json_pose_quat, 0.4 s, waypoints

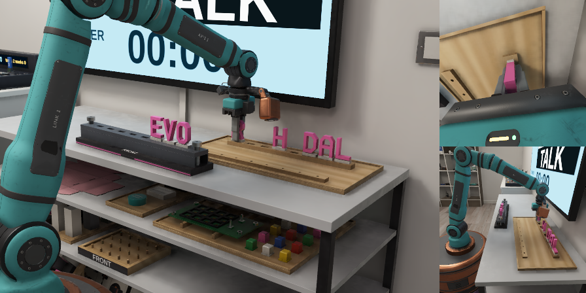R 718 216 37, 0 0 -100, 87 49 0, 14. Base. Camera 14 -1197 416, 40 88 -25, 91 -41 3
{"arm": {"position": [0.718, 0.216, 0.037], "rotation": [0.001, -0.505, -0.863, 0.002], "gripper": 0.014}, "base": [0.000, 0.000, 0.000]}

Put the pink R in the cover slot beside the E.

{"arm": {"position": [0.695, 0.215, 0.127], "rotation": [0.000, -0.509, -0.861, 0.002], "gripper": 0.000}}
